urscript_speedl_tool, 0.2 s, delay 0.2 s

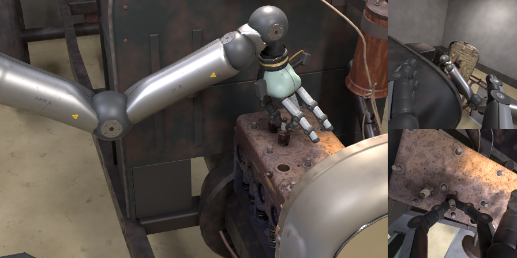R 184 675 1095, 20 98 5, 67 -10 -74, 9, tips 0 -14 145, 23 102 130, 0 12 147, -23 102 129. L -155 298 1312, 73 11 -68, -66 -16 -73, 126, tips 0 76 145, 23 -74 147, 0 -74 147, -23 -74 147. Camera 782, -1 53 85, 100 1 0

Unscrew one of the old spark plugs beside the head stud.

speedl(in_tool([-0.003, -0.002, -0.004, 0.00, 0.00, -2.06]), a=5) # right
rq_move(255) # right
set_thumb([0.000, 0.021, -0.014]) # right
set_index([0.000, -0.023, 0.020]) # right
set_middle([0.000, -0.030, -0.028]) # right
set_ring([0.000, -0.016, 0.015]) # right
speedl(in_tool([0.000, 0.000, 0.000, 0.00, 0.00, 0.00]), a=5) # left
rq_move(0) # left
set_thumb([0.000, 0.000, 0.000]) # left
set_index([0.000, 0.000, 0.000]) # left
set_middle([0.000, 0.000, 0.000]) # left
set_ring([0.000, 0.000, 0.000]) # left
